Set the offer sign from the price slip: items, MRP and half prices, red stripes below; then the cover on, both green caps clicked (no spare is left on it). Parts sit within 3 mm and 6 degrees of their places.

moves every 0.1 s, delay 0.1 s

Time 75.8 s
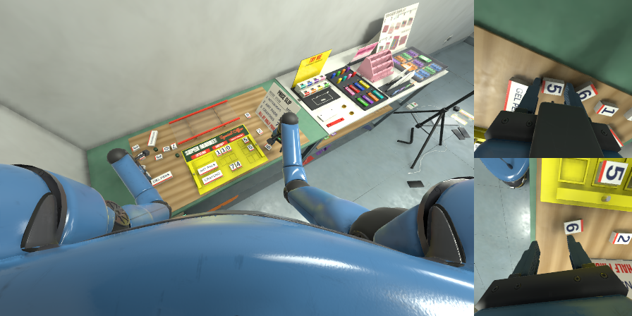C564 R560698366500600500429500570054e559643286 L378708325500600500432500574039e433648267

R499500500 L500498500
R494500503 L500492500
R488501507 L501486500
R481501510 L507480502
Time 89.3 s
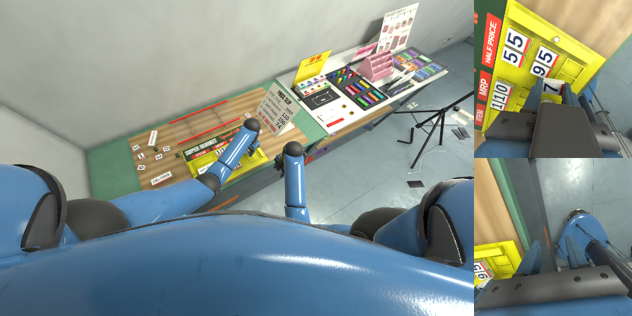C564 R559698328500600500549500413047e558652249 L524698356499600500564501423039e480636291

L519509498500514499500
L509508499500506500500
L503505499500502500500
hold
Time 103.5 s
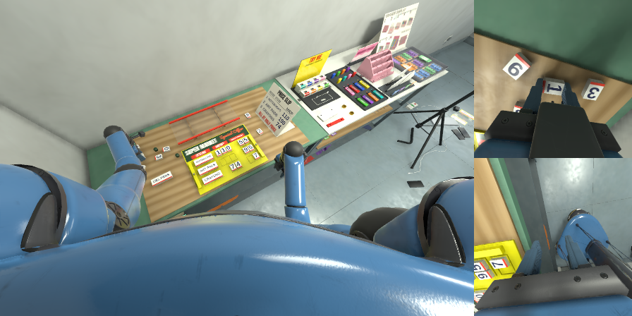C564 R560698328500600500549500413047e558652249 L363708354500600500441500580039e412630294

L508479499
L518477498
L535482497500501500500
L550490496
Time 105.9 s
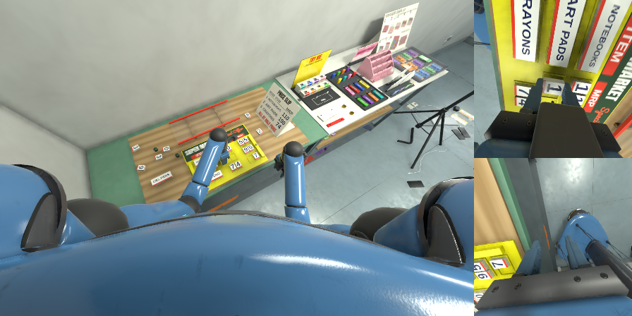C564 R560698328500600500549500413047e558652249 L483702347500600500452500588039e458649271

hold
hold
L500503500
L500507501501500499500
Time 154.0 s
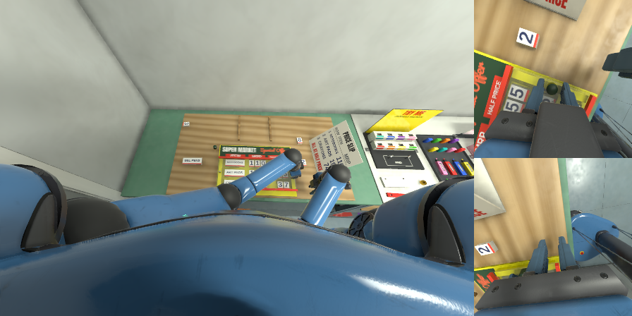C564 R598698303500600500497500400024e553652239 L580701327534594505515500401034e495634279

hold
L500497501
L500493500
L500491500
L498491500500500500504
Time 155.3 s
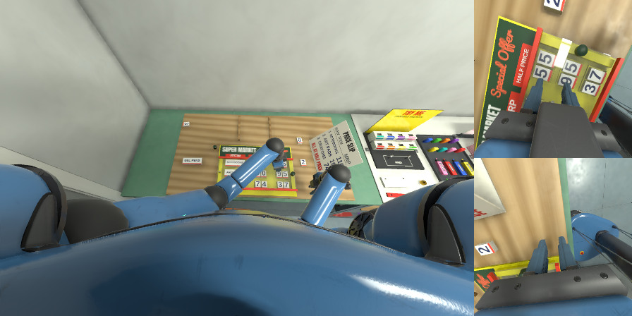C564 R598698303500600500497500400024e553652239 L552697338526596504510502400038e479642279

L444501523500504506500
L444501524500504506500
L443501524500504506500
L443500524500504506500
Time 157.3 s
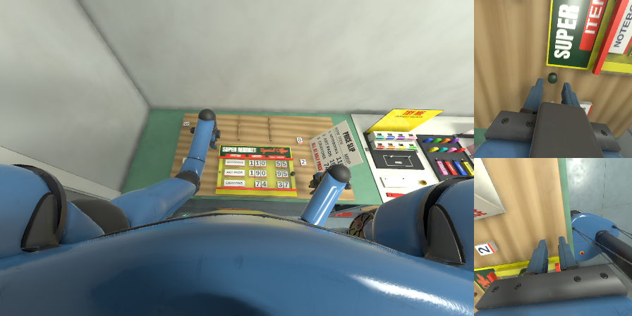C564 R598698303500600500497500400024e553652239 L469700371500600500490500401038e457640293

L502519500
L501521500
L500517500
L500510500
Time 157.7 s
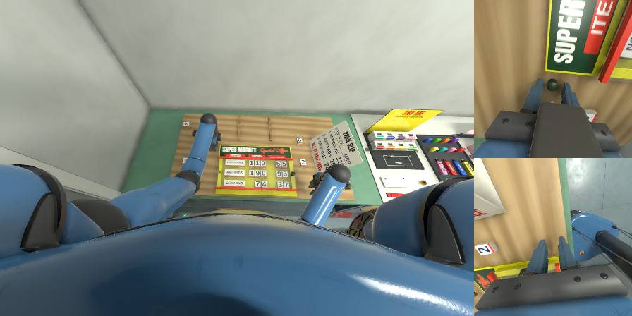C564 R598698303500600500497500400024e553652239 L470708371500600499490499401038e457640293

hold
hold
L500499500501500500473
hold
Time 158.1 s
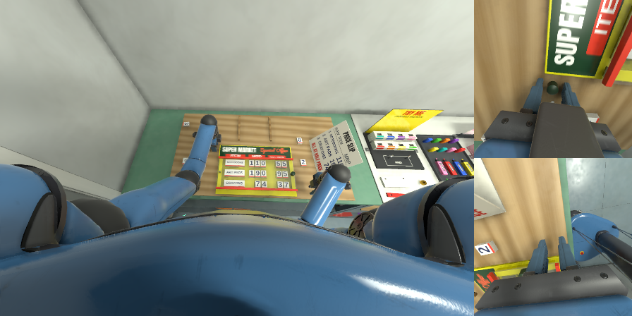C564 R598698303500600500497500400024e553652239 L470709371500600500490500401038e457640293

hold
hold
L500500499
hold
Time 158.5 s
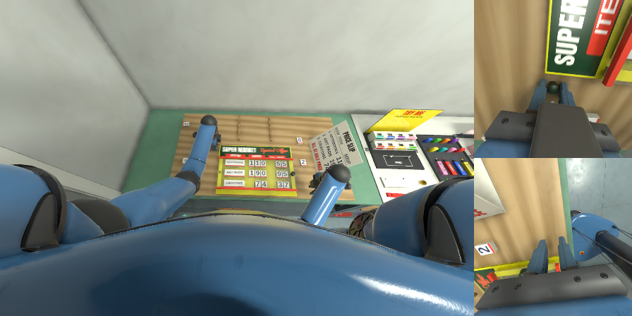C564 R598698303500600500497500400024e553652239 L470709371500600500490500401021e457640293

hold
hold
L500499500
L500493500
L500485499
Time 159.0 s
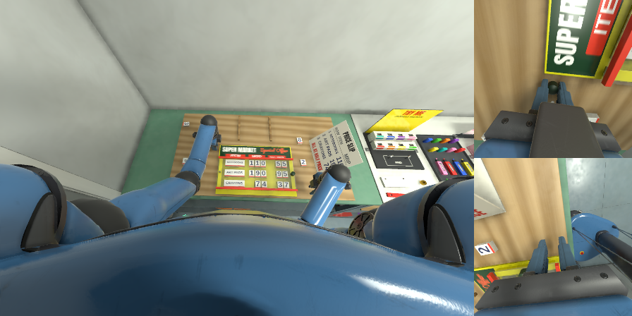C564 R598698303500600500497500400024e553652239 L470708371500600500490500401021e457640292

L501479494
L503477486
L506482473
L509490461
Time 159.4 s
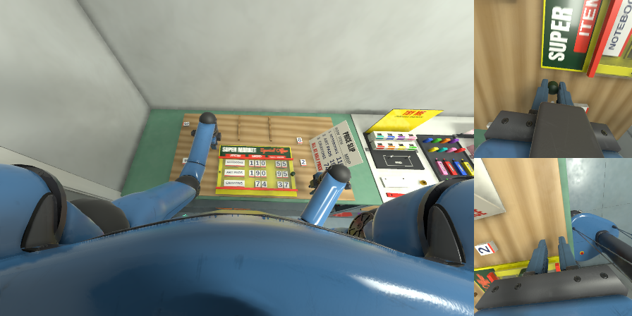C564 R598698303500600500497500400024e553652238 L471699365500600501490501401021e457644286

L511496453
L511499450
L511501451
L511501454
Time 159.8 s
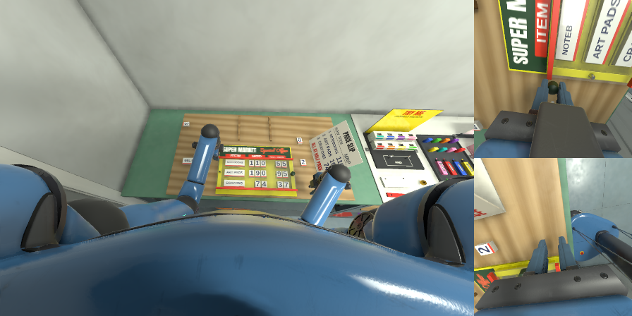C564 R598698303500600500497500400024e553652239 L476698344500600501490501401021e455650267

L509501461
L507501470499500500500
L505501480
L503500488
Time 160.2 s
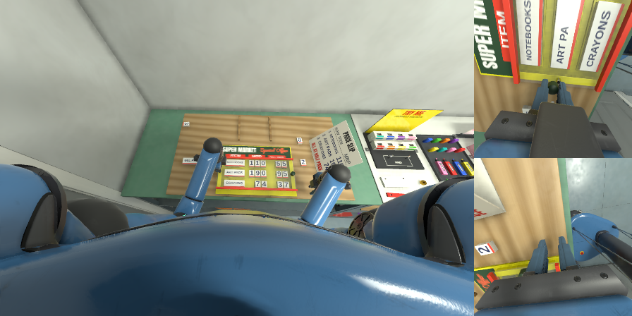C564 R598698303500600500497500400024e553652239 L479698331500600500490500401021e453652257

L501500494
hold
hold
hold
L500502501
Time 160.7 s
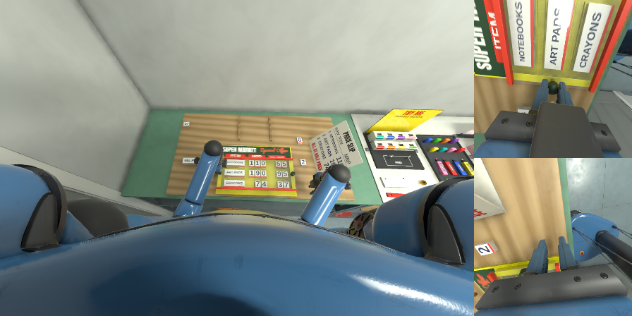C564 R598698303500600500497500400024e553652239 L480698329500600500490500401021e452652255

L500505501
L500506501
L500506501
L500505500
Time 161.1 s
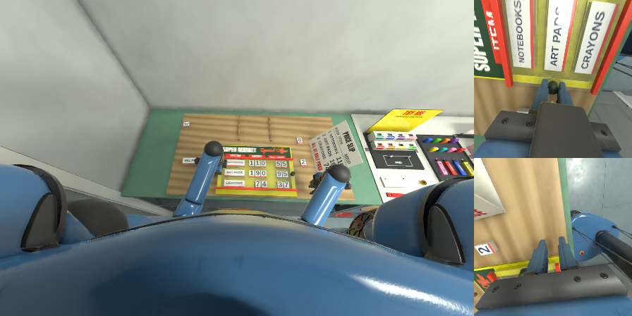C564 R598698303500600500497500400024e553652239 L480700329500600500490500401021e452652255

L500505500
L499505500
L499505500
L499506500
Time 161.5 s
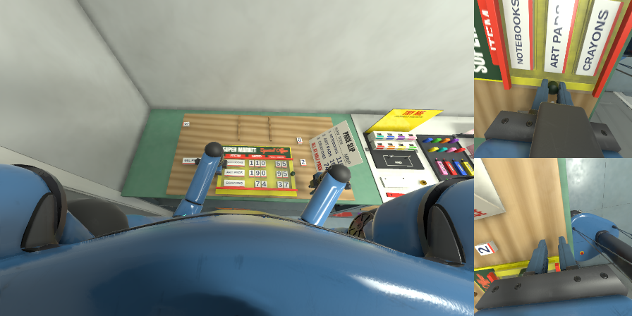C564 R598698303500600500497500400024e553652239 L480702330500600500490500401021e452652255

L499507500
L499506500
hold
L499504500
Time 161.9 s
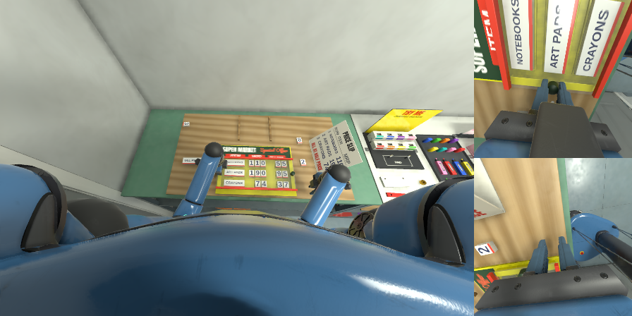C564 R598698304500600500497500400024e553652239 L480703330500600500490501401021e452652255

L499501500
L499499500
L499497500
hold
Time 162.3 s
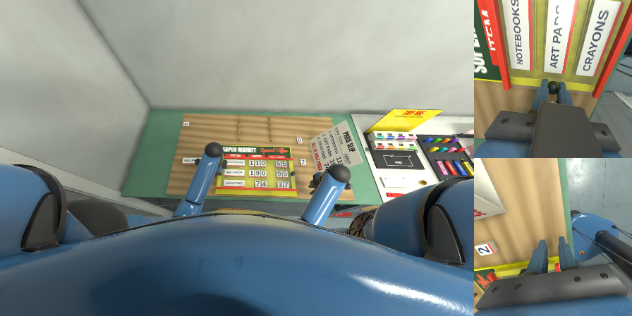C564 R598698303500600500497500400024e553652238 L480702329501600500490500401021e452652254

hold
hold
L499498500
L499499500500500501514
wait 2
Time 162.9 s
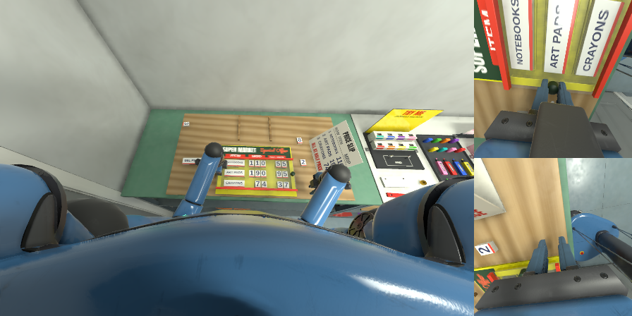C564 R598698303500600500497500400024e553652239 L480702329500600500490500401021e452652254

hold
hold
L500500500
R501499501501500500536
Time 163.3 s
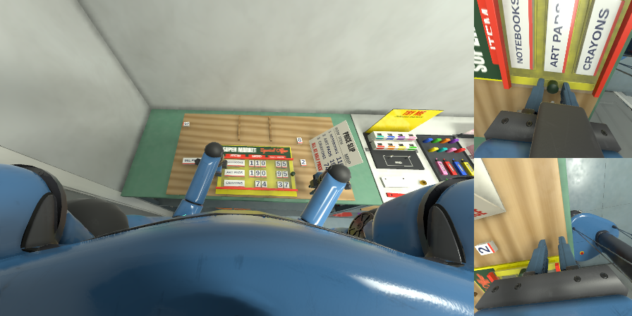C564 R598698303500600500497500400024e553652239 L480702329500600500490500401035e452652254

R502492503503500498500 L500498500
R505482507505500496500 L500494500
R509467513510500493500 L499485497501500499500
R512454517514500490500 L498475494503500498525
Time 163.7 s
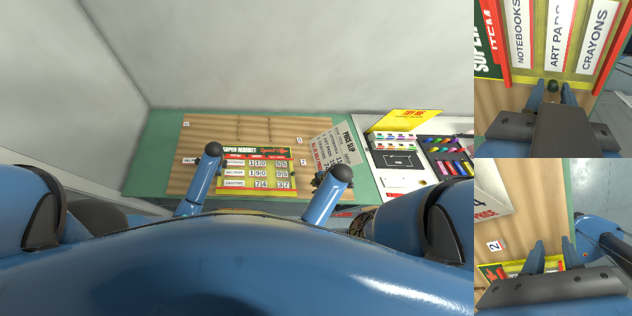C564 R600690307506599509498509400049e552651238 L479699329500600501490501401035e452652254

R512454516514500490500 L496465490506500498500
R510461514512500492500 L495457486508500497500
R507472510508500494500 L495458485508500497500
R505483506505500496500 L496464488506500498500
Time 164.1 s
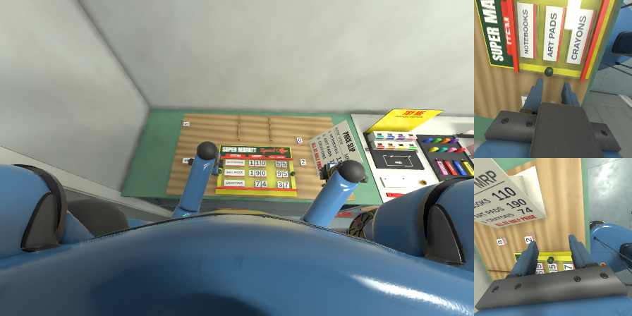C564 R605673313518595526500527404060e553652239 L477682324504599512490512401053e449652247

R502492503 L497475492504500499500
R501498502 L498485496502500499500
hold
R500500500 L500498500500500500500
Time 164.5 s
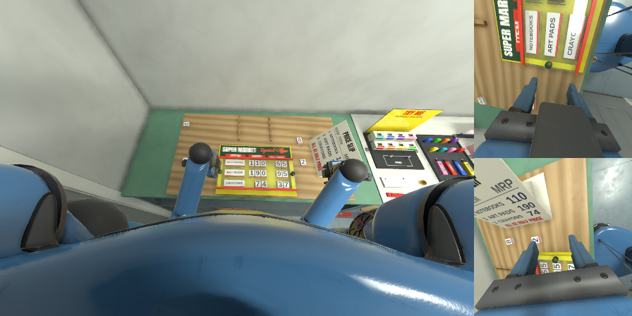C564 R605671314520594528500529404060e553652239 L476674321506599516490516402060e449652244

hold
hold
hold
hold
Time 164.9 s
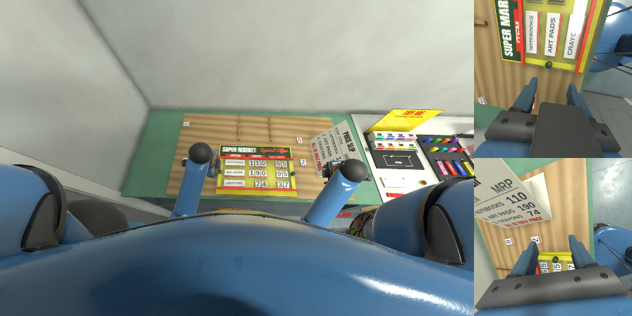C564 R605671314520594528500528404060e553652239 L477674321506599516490517402060e449652245

hold
hold
hold
hold
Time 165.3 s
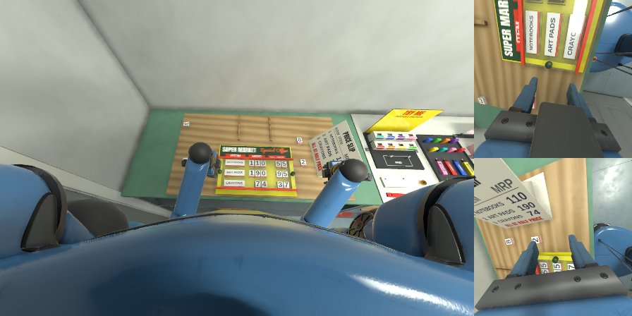C564 R605671314520594528500528404060e553652239 L477674321506599516490516402060e449652245

hold
hold
hold
hold
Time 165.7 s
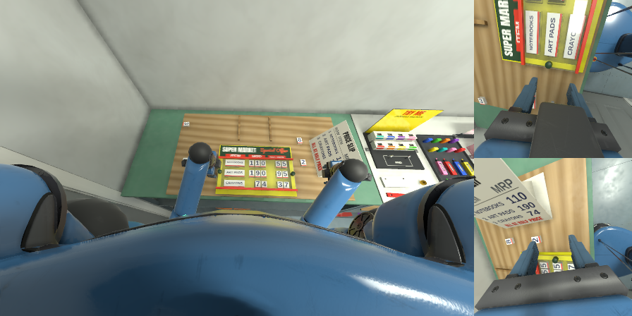C564 R605671314520594528500528404060e553652239 L477674321506599516490516402060e449652245

done
